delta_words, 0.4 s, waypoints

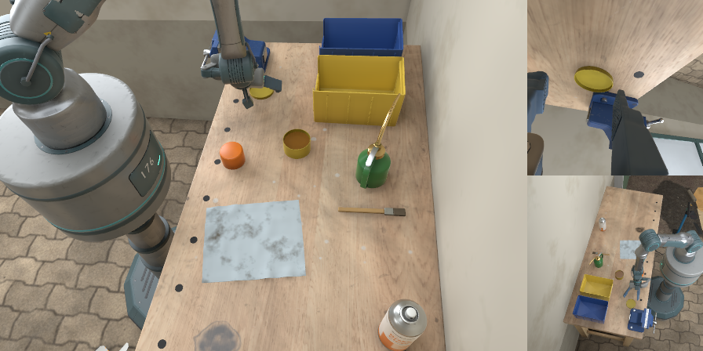R -137 768 877, -4 78 62, -99 -11 7, 90. Camera 824, -9 81 57, 99 11 0

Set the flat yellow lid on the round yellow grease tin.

R down 21 away 38 tipaway 0
